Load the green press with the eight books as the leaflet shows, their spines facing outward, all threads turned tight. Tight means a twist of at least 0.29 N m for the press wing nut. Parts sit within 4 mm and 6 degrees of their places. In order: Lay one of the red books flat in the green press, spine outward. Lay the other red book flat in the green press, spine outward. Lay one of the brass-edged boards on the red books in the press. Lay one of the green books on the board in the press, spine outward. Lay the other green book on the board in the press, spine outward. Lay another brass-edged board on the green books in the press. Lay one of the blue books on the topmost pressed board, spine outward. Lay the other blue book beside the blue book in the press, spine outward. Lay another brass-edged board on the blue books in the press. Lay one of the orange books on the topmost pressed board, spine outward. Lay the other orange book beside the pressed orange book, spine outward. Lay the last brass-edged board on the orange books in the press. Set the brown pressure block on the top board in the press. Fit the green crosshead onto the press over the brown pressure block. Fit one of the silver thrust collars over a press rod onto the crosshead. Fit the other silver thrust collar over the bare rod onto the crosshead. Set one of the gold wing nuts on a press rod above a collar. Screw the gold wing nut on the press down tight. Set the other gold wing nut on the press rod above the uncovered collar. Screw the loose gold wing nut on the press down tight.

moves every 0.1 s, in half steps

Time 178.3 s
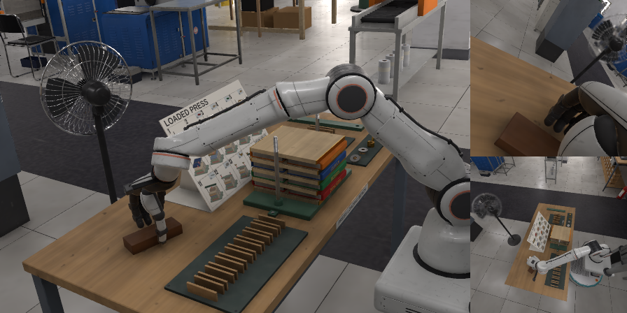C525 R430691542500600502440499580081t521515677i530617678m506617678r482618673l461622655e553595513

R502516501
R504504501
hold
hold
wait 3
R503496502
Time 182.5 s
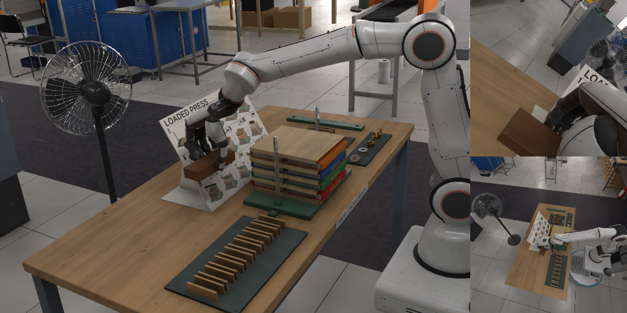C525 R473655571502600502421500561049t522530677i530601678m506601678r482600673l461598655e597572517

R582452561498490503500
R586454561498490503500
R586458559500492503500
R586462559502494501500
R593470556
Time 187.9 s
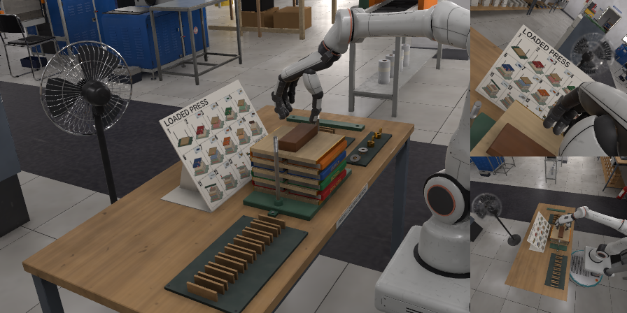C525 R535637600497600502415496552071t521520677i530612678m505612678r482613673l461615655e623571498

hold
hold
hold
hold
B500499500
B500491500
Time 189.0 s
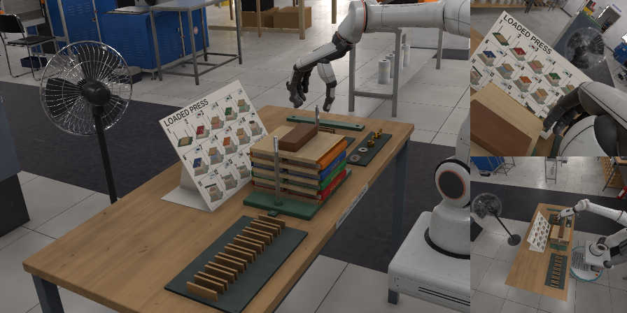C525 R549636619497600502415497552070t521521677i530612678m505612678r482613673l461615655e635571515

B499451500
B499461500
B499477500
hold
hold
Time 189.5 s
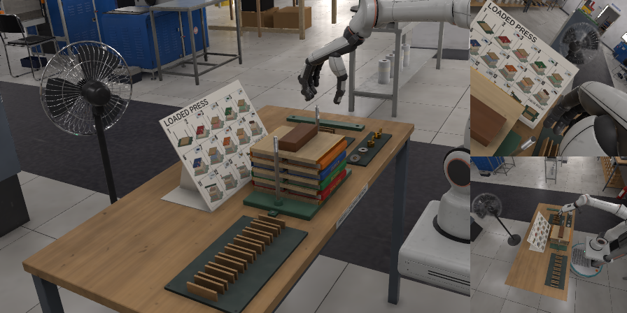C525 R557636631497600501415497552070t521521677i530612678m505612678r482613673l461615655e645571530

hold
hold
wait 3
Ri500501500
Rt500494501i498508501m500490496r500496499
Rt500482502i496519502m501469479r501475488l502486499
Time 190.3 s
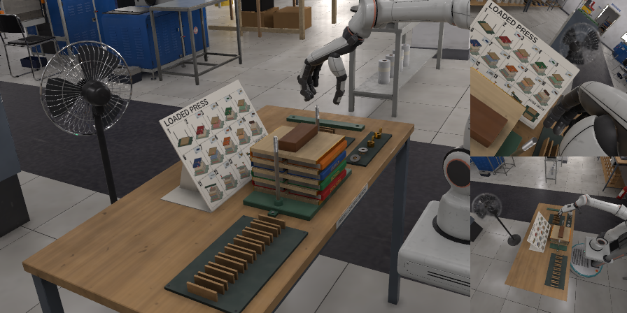C525 R557636631497600501415497552071t521520677i530614678m505610677r482612673l461615655e645571529

Rt501474501i493530500m502455453r502452463l506458486
Rt501474498i494527497m503465442r503453438l509443456
Rt501481497m502482457r503472441l506457439
Rt500489497i498506498r501492466l502485450
Rm501498490r501499489l500499474
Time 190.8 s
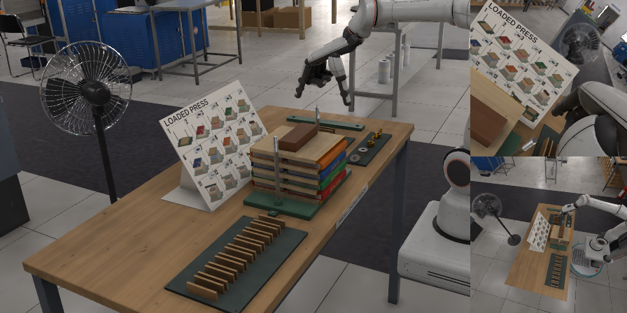C525 R557636631497600502415497552099t522485675i522648676m508562612r486557602l469554594e645571529

Rm500500493r500500497
Rr500500497l501500497
Rr500500497l501500498
Rr500500497
Rr500500497
hold
Rr500501498
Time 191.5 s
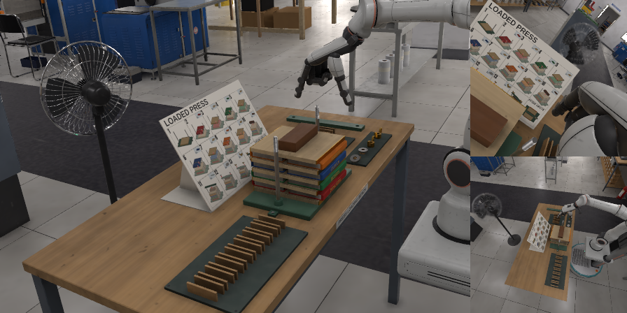C525 R557636631497600501415497552100t521484675i522648676m509562606r486556595l470555585e645571529

hold
hold
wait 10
R505508524500508500500t500509502i500488502
R509516549498518499500t500515502i500482502
R511524573497526500500t500514501i500484501
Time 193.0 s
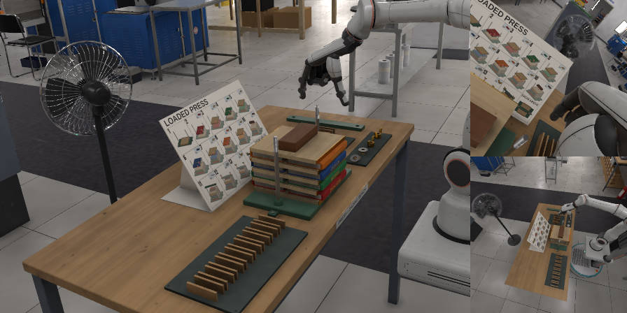C525 R558638636498600501418498558087t521491676i522637678m509562605r486557594l470555585e643570532

R512524586499532502500i500488500
R512524596500536500500i500488500
R512522598501536498500t500498499i500488500
R512518596501534498500t500487498i500488500
R512516596501536498500i500488491
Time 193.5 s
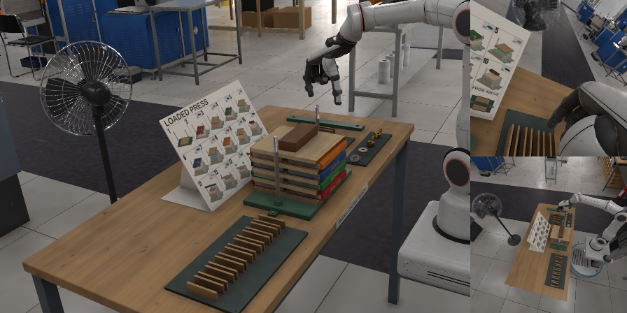C525 R561645663498600498443500582075t522492677i522614678m509562605r486557594l470555585e634570547

R511516593503536500500i500488485
R510518592504534498500t499500500i501491485
R511520590504536498500t500513502i501496504m500500498r500500498l500501498
R512522586503536500500t500502500i500502501m501500500r500500499l500501500
R512526581503536500500t500504499i501498492m500500501
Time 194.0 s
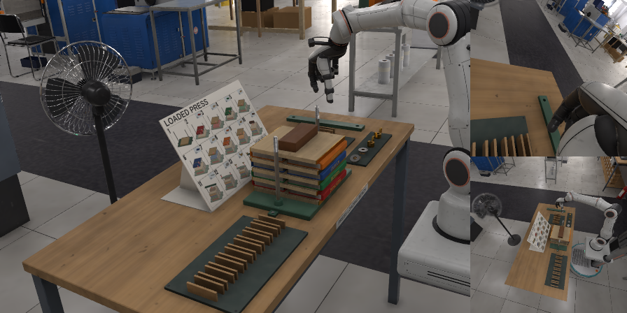C525 R564652687498600498473502596066t521495678i522604668m509562605r486557593l470556584e626574564

R514528579504534498500t500505498i500500491m500500501r500500501l500500501
R512534578504534498500t500510500i501499493
R513536574504536498500t500511500
R515540571504536498500t500513500i500499498
R516544566504536498500t500511500
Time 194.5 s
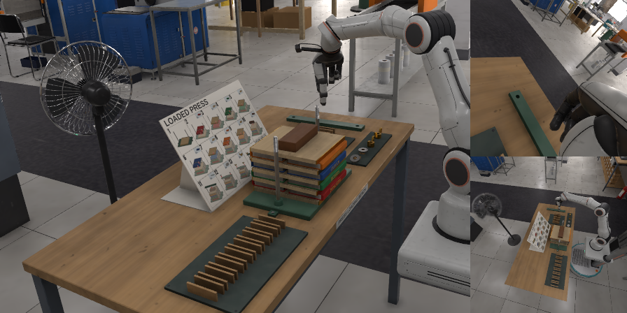C525 R567662708499600498506502600050t522511677i523602657m509562605r486557594l469556584e617582581

R517550562502536497500t500512500
R516550559502536497500t500511495
R516554556504536498500t501514486
R516556552503534500500t501514481i500498499
R517560545503534500500t502520491i502489496m500500497r500500497l501500498
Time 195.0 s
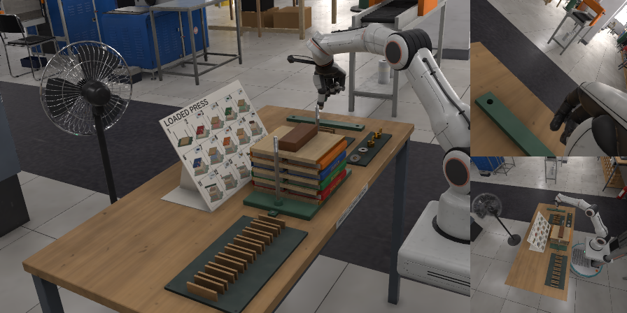C525 R572677724499600499539502592028t523532661i523601657m509562605r486557594l469556584e610596598

R516560539504532498500t499497504i500501500m500499500r499500500l501500500
R511554526504524498500t500496500m500500501r500500501
R506542512501514498500t501493494i499506502r500500501
R500522503t501499491
R500506500501502498500t500499496
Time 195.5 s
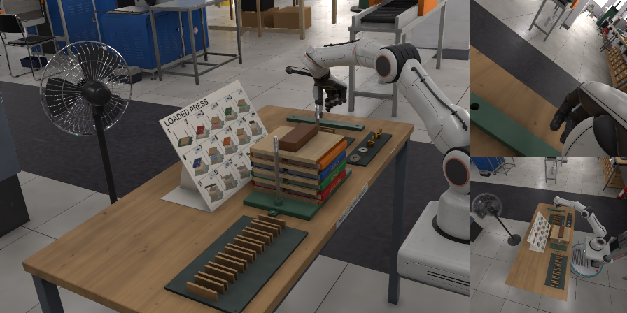C525 R574689729500600499553501585029t524531657i523602657m509562606r486557594l470556584e605607606

Rt499500498
hold
Rt500501499
hold
R501496496
hold
hold
R500498497
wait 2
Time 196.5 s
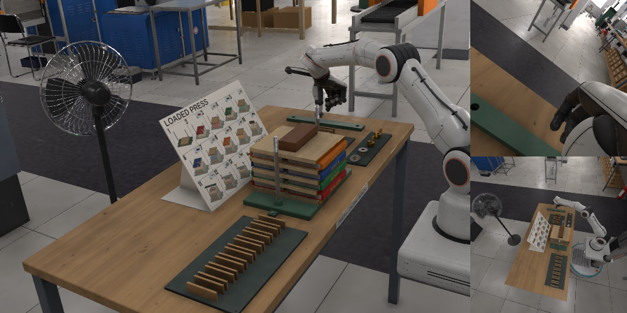C525 R574689729500600500553500585029t523531656i523602657m509562606r486557594l470556584e605607606

R501514498
R501530498
R501536498
R502530501502500501500
R501528498
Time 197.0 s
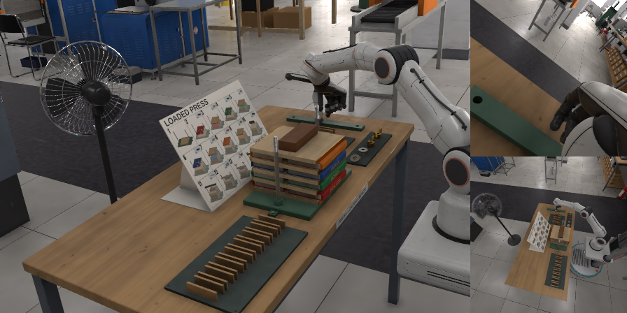C525 R574696729500600500553500585029t523531656i523602657m509562606r486557594l470556584e605609607

R501524498
R500522497
R501518498
R500514497
Ri500501501
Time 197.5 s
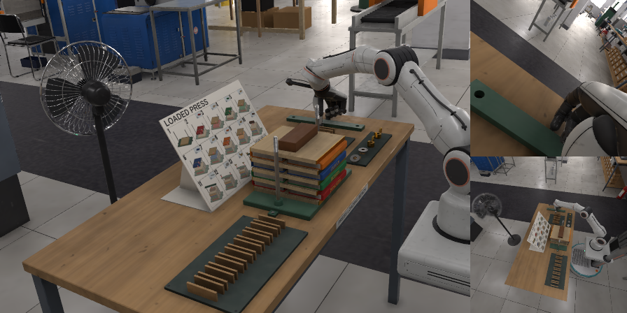C525 R574700729500600501553499585029t523531655i523601656m509562606r486557594l470556584e605610608

R501514496
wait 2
Rt501503500i500498501
Rt501505500i500495501
hold
Rt501506500i501495500
Rt501500500i500495501
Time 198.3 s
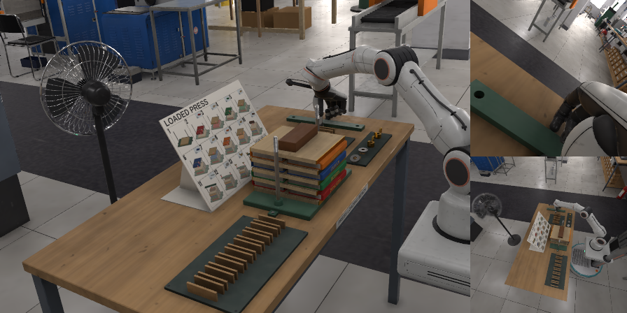C525 R574700729500600501553499585023t523535655i524597656m509562606r486557594l470556584e605610607

hold
Ri500496501
Ri500496501
hold
Rt500502500i500500501
R499512494t501511498i501493498m500500497r500500498l500500498
Rt502520495i503485494m500499495r500500496l500500496
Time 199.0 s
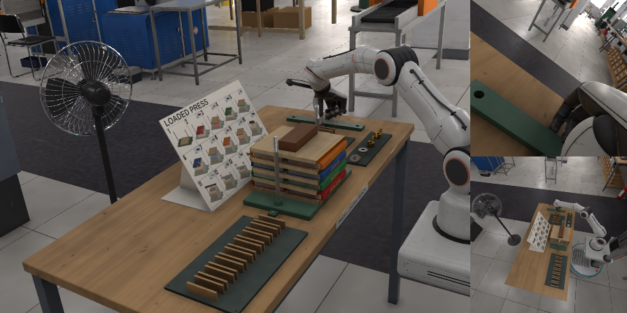C525 R574700729500600501553499585022t523535654i524593656m509562606r486557594l470556584e605610608

Rt503525491i504479490r500500496l501500496
Rt503523492i504479491m500500495r500500496l501501496
Rt503523492m500500495r500500496l501501496
Rr500501496
Rm500500496r500501496l500501497
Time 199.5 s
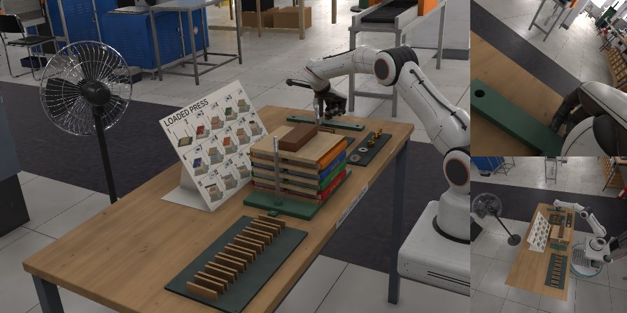C525 R574700729499600501553500585018t524538654i525593655m509561597r486557586l470557578e605610608

R500510497m500500496r500501496l500501497
R500506497
R500500497m500501496r499501497l500501497
R500498497
R500496497i503478490m500501497r499502498l500501498
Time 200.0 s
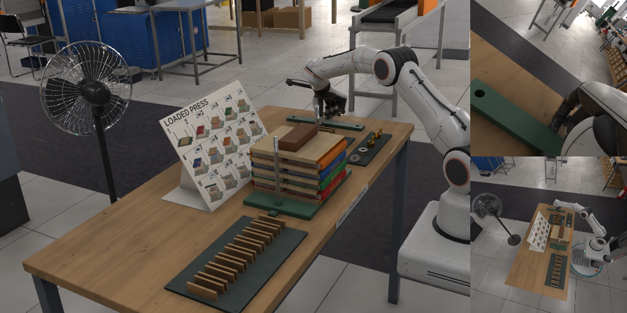C525 R574700729500600500553500585018t524538654i525593655m509562591r486558582l469559574e605610608

R500492497m500502498r500502498
R501490498
R502486497
R502484497
R501478498
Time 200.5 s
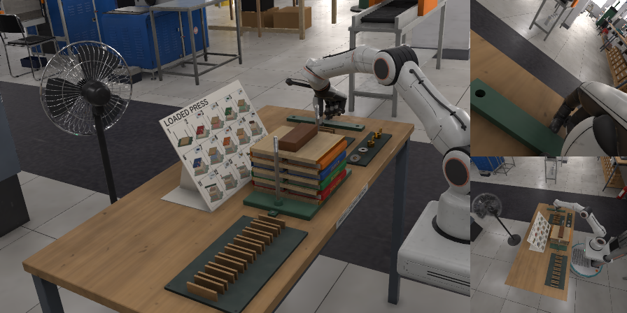C525 R574700729500600500553500585019t524538655i524592656m509564589r486560580l469559572e605610607

R501472498
R500460497
R498450493500498500500
R493434482498492499500
R489430467496486499500
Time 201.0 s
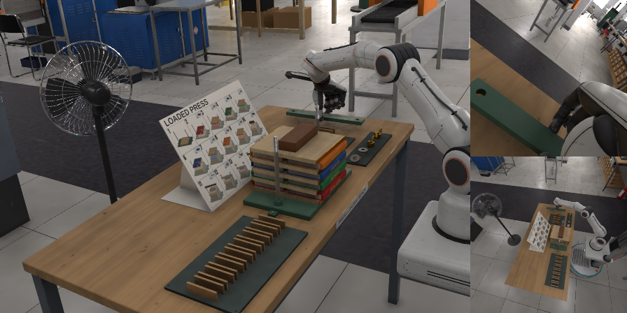C525 R573691727500600499551501586019t524538655i524592656m509564589r486560580l469559572e606606605

R482434450496480499500
R475444432494476498500
R469448417494474498500
R465446410493474500500
R464446407493474500500
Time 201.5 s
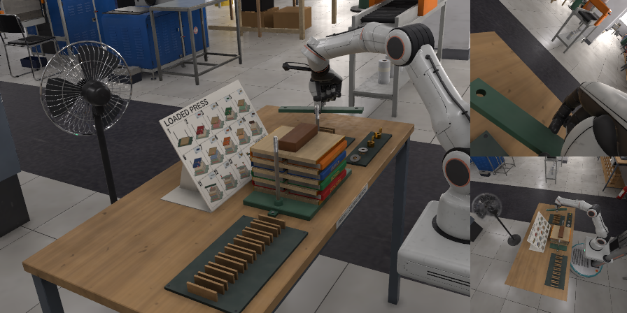C525 R566678709503600495531504595019t524538655i524592656m509564589r486560580l469559572e609590590

R462446410493472500500
R462444410492470501500
R462440413493472502500t502523490r499501499
R464436414493472502500
R463434416493470502500
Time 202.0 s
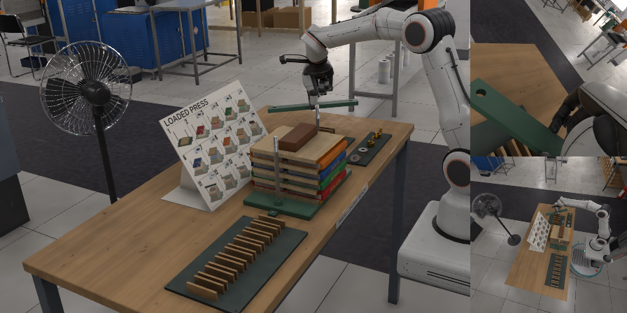C525 R556664685504600491505508600019t524538655i524593656m509564589r485561579l469559572e615579573

R463432416493468502500
R466432418495470504500
R470430416496470505500
R473432415496468505500
R472434413496468505500
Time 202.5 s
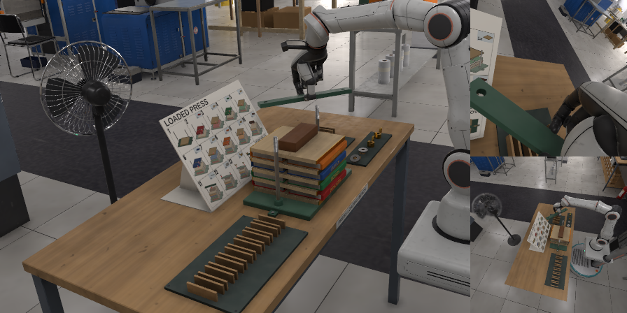C525 R547648662505599491475510596019t524538655i524593656m509564589r485561579l469559572e623572558

R473438408498468506500
R478448405498466506500
R479454400501466506500
R480460399501466506500
R481466394501464506500
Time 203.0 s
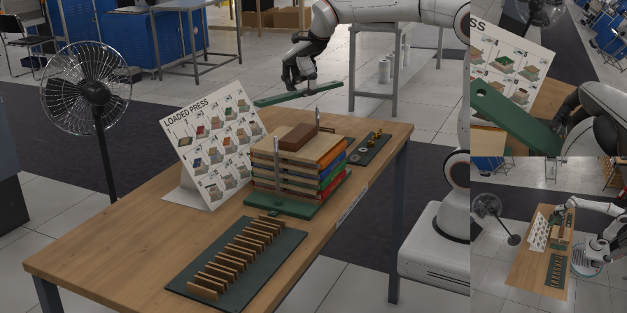C525 R540637636503600494446507584019t524538655i524593657m509564589r485561579l469559572e635570543

R484476394501464506500
R484484394501466506500
R487490403502468504500
R488494412502470504500
R490498426500476503500
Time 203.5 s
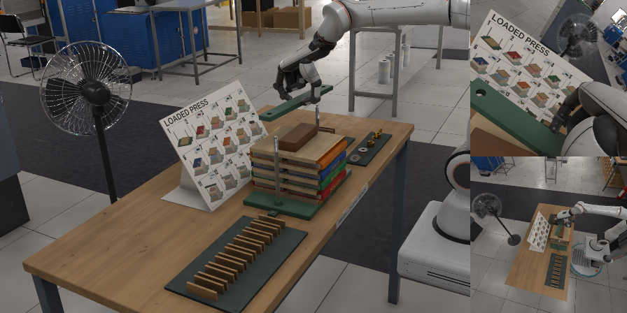C525 R536635609501600500422501563019t524538655i524593656m509564589r485561579l469559572e649571533

R493502442500480503500
R496508462499486502500
R497512480499492502500
R499508492
hold
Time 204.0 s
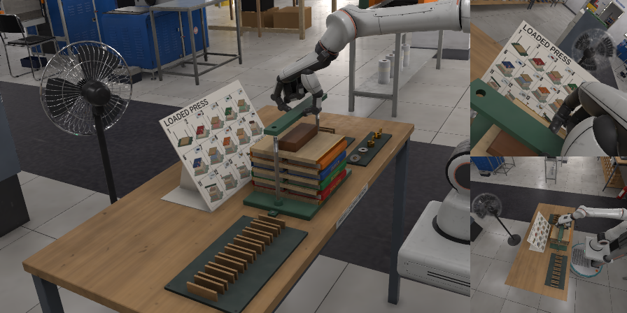C525 R534639600500600501415500553019t524538655i524593657m509564589r485561579l469559572e653571531

R502490501
R502490501497500500500
hold
hold
hold
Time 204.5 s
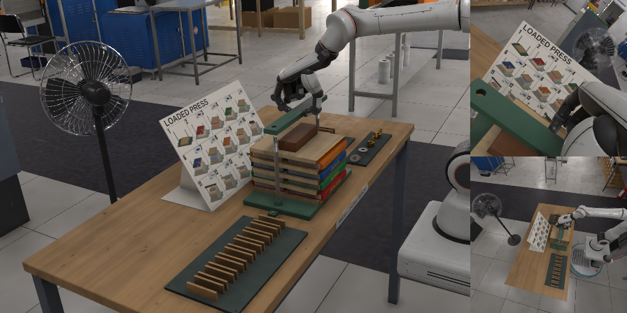C525 R534639600500600500415500553019t524538655i524593657m509564589r485561579l469559572e653571531

hold
hold
R503492502
hold
Rt501523490
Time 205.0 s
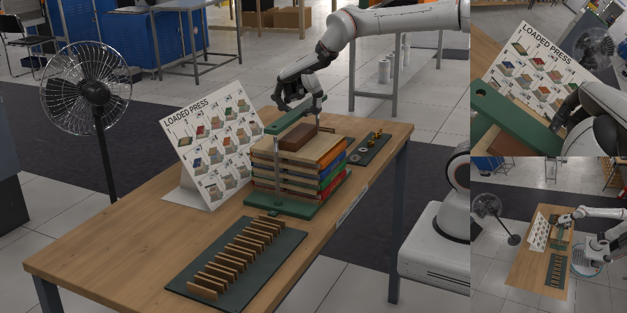C525 R534639600500600500415500553019t524538655i524593657m509564589r485561579l469559572e653571531

hold
hold
R503500500502498501500
R501510498
R501514498502498501500
